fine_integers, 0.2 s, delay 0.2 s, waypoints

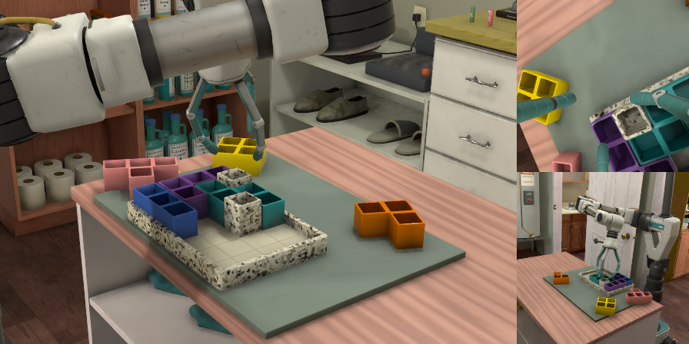R 507 34 124, 29 16 -94, -80 -50 -33, 76, tips 0 -44 200, 39 23 200, -39 22 200. Camera -177 -1044 605, 51 77 -39, 83 -55 0
50654,3369,12356,-24879,13796,-2616,7631,0,-4428,19951,3875,2251,19986,-3855,2237,19968

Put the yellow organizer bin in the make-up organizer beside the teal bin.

53838,10144,12297,-22041,16662,-2037,7624,0,-4449,19953,3902,2277,19989,-3882,2263,19971
